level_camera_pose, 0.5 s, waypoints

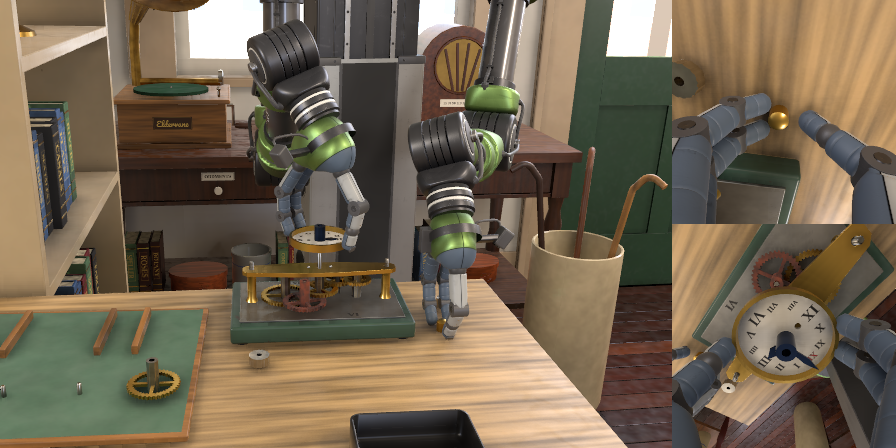R -14 312 894, -1 100 1, -78 -1 62, 76, tips 0 -46 145, 12 47 147, -12 47 147. L 154 423 861, -1 100 2, 17 3 -99, 22, tips 0 20 146, 12 -19 147, -12 -18 147. Base. Camera 441, 1 32 95, 100 -2 0
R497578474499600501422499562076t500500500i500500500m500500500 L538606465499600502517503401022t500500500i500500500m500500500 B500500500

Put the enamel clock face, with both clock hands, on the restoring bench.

R495574466499600501422499562061t500508500i500492500m500492500 L538606465499600503517503401021t500499499
